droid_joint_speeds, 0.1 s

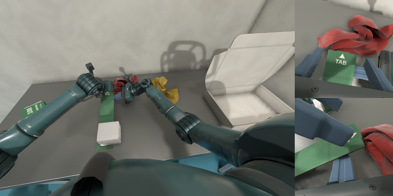R joints 39 3 -18 53 -101 66 -80, 602 5 832, 22 90 -38, 97 -24 0, 0. L joints 57 18 -65 88 -156 71 51, 612 27 903, 68 -14 -72, -21 -98 0, 81. Torso joints 385. Base. Camera 105 -27 1314, 65 -23 -72, -33 -94 0

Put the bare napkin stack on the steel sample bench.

[0.01, 0.00, 0.01, -0.04, 0.02, 0.01, -0.03, 1.00, -0.17, 0.62, 0.06, 0.80, 0.32, -0.24, -0.35, 0.61, 0.000, 0.000, 0.000, 0.00]
